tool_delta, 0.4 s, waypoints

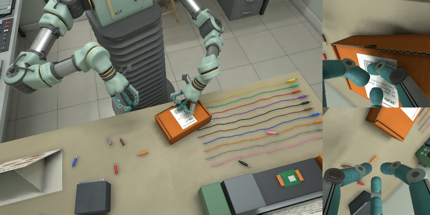R -173 732 432, 36 88 -29, 43 -44 -79, 17, tips 0 -16 147, 14 8 146, -14 8 147. L 29 868 481, -50 83 -24, 50 50 70, 14, tips 0 -8 142, 16 -10 108, -16 -9 108. Base. Camera 944, -6 87 49, 100 7 0

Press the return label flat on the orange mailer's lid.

R499501502500500500568t500462500i532519501m467519500 L504488485498500499514t500538514i500500500m500500500 B500500500
